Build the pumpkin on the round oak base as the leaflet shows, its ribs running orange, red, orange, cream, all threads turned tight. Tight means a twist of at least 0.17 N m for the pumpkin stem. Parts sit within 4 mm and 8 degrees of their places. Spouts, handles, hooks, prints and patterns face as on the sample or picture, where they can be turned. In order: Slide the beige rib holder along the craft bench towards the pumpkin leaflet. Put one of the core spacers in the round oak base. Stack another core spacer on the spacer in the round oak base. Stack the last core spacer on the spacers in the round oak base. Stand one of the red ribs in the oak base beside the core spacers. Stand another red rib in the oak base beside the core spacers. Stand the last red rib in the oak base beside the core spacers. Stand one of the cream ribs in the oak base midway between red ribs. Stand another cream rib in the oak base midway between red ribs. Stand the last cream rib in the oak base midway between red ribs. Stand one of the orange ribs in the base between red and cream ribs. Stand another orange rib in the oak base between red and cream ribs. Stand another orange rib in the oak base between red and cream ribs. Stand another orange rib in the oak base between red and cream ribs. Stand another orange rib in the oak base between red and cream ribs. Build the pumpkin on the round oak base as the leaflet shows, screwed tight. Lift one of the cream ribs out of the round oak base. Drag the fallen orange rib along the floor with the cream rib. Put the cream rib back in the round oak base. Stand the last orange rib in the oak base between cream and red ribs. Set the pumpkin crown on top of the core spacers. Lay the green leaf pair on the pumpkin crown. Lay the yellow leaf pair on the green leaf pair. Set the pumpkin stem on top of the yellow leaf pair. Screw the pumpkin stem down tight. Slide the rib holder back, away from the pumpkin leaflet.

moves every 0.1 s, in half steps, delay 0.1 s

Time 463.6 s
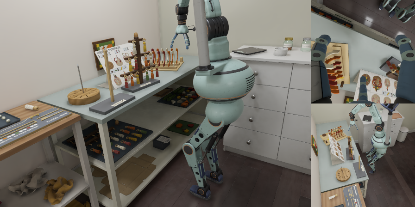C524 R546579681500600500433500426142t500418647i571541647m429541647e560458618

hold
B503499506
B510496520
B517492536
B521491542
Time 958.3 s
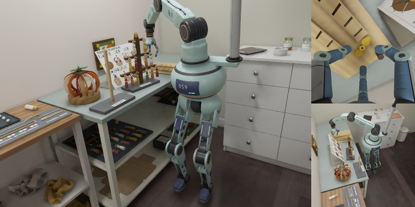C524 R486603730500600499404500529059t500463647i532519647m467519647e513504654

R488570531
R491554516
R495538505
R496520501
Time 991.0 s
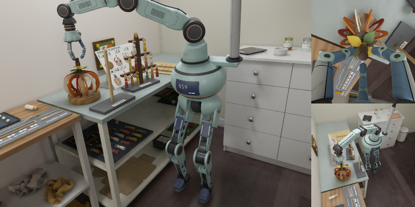C524 R380567584501600501577500436042t500471647i525515647m475514647e466499577

R500512500
hold
hold
Rt500505500i495497500m505497500
hold
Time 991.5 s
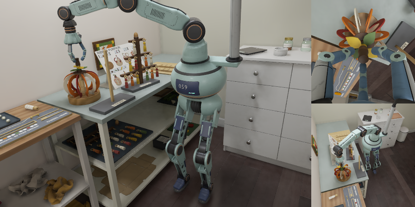C524 R380569584501600500577500436042t500471647i525515647m475514647e466499577

Rt500505500i495497500m505497500
Rt500505500i495497500m505497500
Rt500505500i495497500m505497500
Rt500505500i495497500m505497500
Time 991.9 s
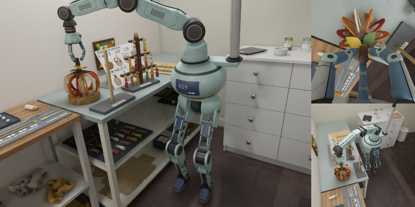C524 R380569584501600500577500436029t500477647i520511647m481511647e466499577

Rt500505500i495497500m505497500
Rt500505500i495497500m506497500
Rt500505500i499499499m501500499
Rt500505497i491495495m509495495
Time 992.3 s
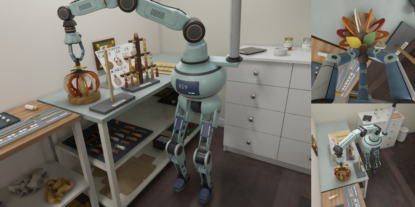C524 R380569584500600500577500436019t500483647i515509648m485509648e466499576

Rt500515492i479488487m521488487
Rt500523485i469482477m531482476
Rt500525485i467481475m533481474
Ri468482475
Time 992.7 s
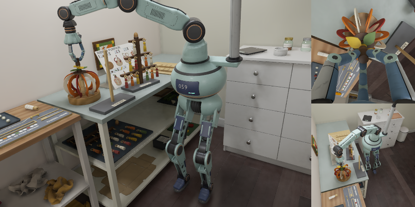C524 R380569584501600500577500436015t500485646i514508647m486508647e466499576

hold
hold
hold
hold
R500496502
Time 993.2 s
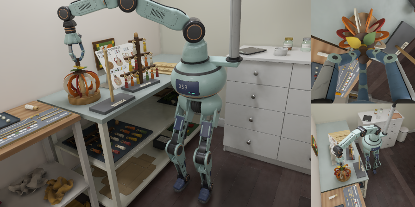C524 R380569584501600500577500436015t500485646i514508646m486508647e466499577

hold
hold
R500500500
hold
R500500500500502500500
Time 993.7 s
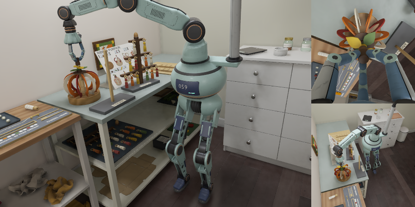C524 R380569584501600500577500436015t500485646i514508646m486508647e466499577

R500502500500522500500
R500502500500548500500
R500504500500576500500
R500504500500594500500
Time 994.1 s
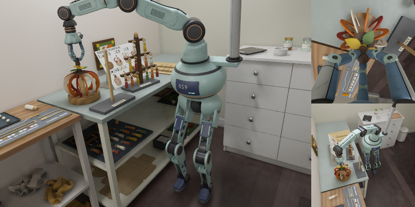C524 R380569584501600500565500424015t500485646i514508646m486508647e466499577

R500504500500604500500m533483475
R500504500502606500500
R500504500502606500500
R500504500502608500500
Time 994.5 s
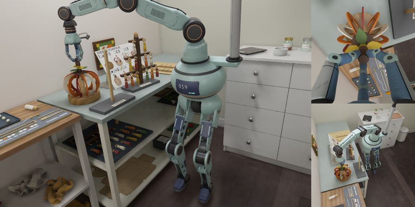C524 R380569584500600500486500401015t500485646i514508646m487508646e466499577

R500504500500606500500
R500504500500606500500
R500504500502608500500
R498504500502608500500
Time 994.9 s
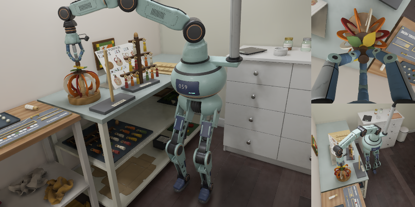C524 R381569584500600500419500441015t500485646i514507646m487508646e466498577

R498504500500606500500
R498504500500606500500
R498504500502606500500
R498504500502606500500t500524485i467484475m531482476
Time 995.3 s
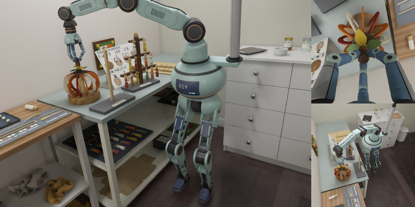C524 R381569584500600500402500517015t500485646i515507646m487508646e466499577

R498504500500606500500
R498502500500606500500
R498504502502606500500
R498504502502606500500
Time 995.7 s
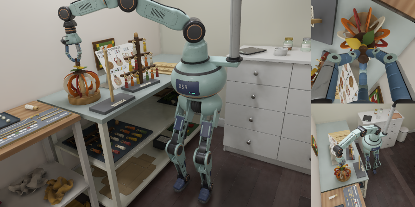C524 R381569584500600500435500576015t500485646i514507646m487508646e466499577

R498504502502606500500
R498504502500608500500
R498504502500608500500
R498504502502606500500
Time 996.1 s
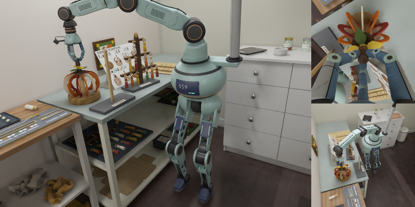C524 R381569583500600500509500600015t500485646i514507646m487508646e466499577

R498504502502606500500
R498504502502608500500
R498504502500606500500
R500504502500592500500
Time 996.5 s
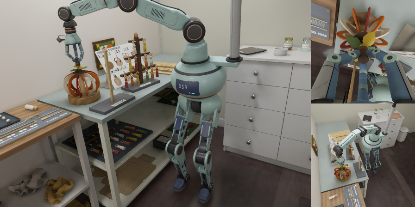C524 R380569583500600500578500563015t500485646i514507646m486508646e466499577

R500504502502576500500
R500504502502548500500
R500504502500518500500
Ri467485475
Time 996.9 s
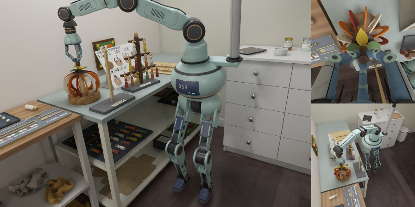C524 R380569583500600500599500512015t500485646i514507646m487508646e466498576

hold
R500500500500500500500
hold
hold
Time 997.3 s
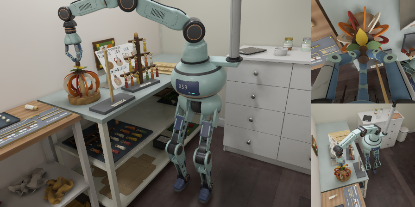C524 R380569583500600500599500510015t500485646i514508646m486508647e466498576

hold
Rt500523486i469485477m530483477
Rt500512494i483492491m516491491
Rt500499500i500500501m500500501
Rt500498500i502501500m498501500
Rt500496500i503502500m497502500
Rt500495500i505503499m495503499
